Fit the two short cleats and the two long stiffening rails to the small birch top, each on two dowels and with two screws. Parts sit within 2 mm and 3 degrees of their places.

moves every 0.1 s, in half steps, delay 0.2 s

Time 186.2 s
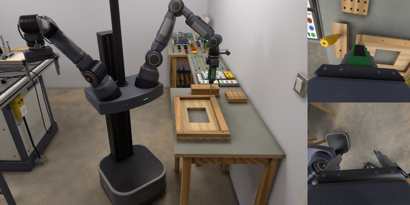C530 R378608498500600500417500445110e361567571 L594658606500600500500500400042e538557639

L500524502
L500524502
L500524502
L500524502
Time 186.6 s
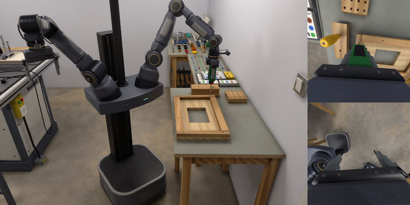C530 R378608498500600500417500445110e361567571 L594659606500600500500500400042e538557639

L500524502
L500524502
L500524502
L500524502
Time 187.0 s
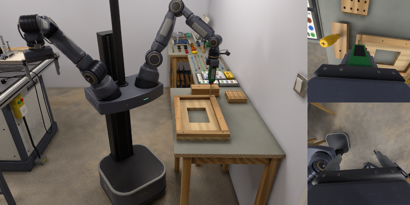C530 R378608498500600500417500445110e361567571 L594659606500600500500500400042e539557639

L500524502
L500524502
L500524502
L500526502
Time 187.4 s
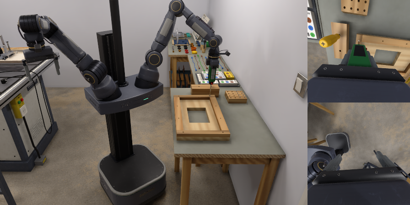C530 R378608498500600500417500445110e361567571 L594659606500600500501500400042e539557639

hold
hold
hold
L500526502
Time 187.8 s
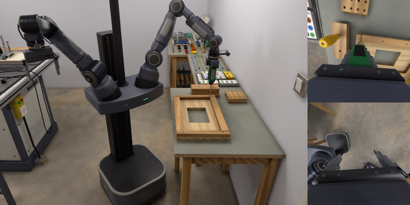C530 R377608498500600500417500445110e361567571 L594660606500600500501500400042e539557639

hold
hold
L500526502
hold
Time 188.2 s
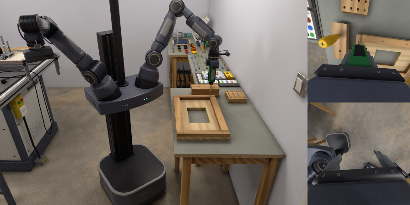C530 R378608498500600500417500445110e361567571 L594660606500600500501500400042e539557639

hold
L500526502
hold
hold
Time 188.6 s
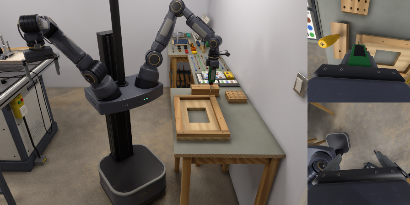C530 R378608498500600500417500445110e361567571 L594660606500600500501500400042e539557639

L500514502
L500502502
L500486502
L504470501
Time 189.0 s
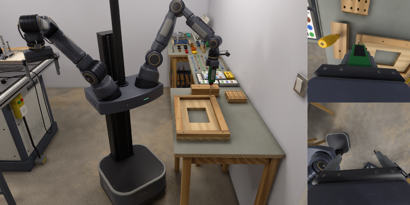C530 R378608498500600500417500445110e361567571 L594660606500600500501500400042e539557639

L529466506
L558478511e531518508
L585492515
L603498519
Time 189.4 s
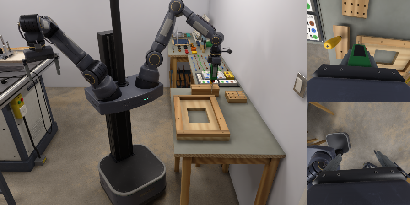C530 R378607498500600500417500445110e361567571 L596656606500600500499500400042e538557639

L611500520
L609500520
L608500520
L609500520
